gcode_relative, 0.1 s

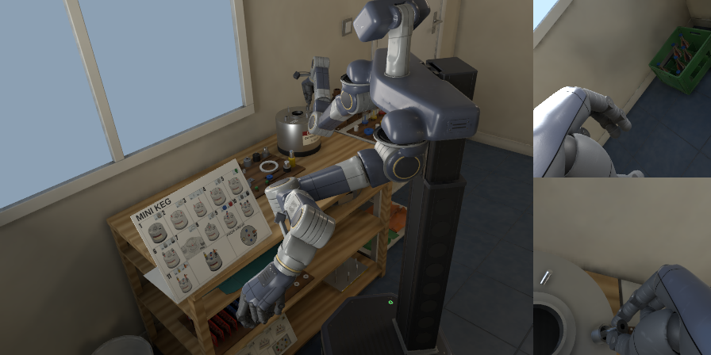R 189 -786 214, 0 -3 -100, 27 -96 3, 0, tips 15 36 124, 16 54 126, 6 45 63, -10 43 56, -22 41 51. L 445 501 258, 0 0 -100, -95 -33 0, 45, tips 15 -17 124, 24 -76 126, 7 -77 125, -10 -40 66, -21 -39 60. Base. Camera 406 1125 979, 1 -85 -52, -100 4 -8

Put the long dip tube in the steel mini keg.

T1 G91 G1 X-0.1 Y0.4 Z-1.9
T2 G91 G1 X0.0 Y0.0 Z0.0 A0.0 B0.0 C0.0 S44.4
